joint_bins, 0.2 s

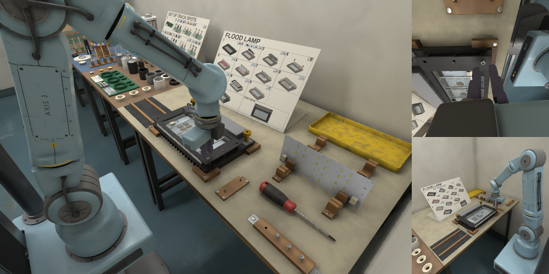R joints 11 7 -6 125 -14 56 46, 396 -102 87, 0 -1 -100, -98 -20 0, 15. Torso joints 336. Base. Camera 99 -479 499, 48 63 -61, 78 -63 -3

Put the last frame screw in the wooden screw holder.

128 131 128 132 131 120 130 52 128 128 128 128
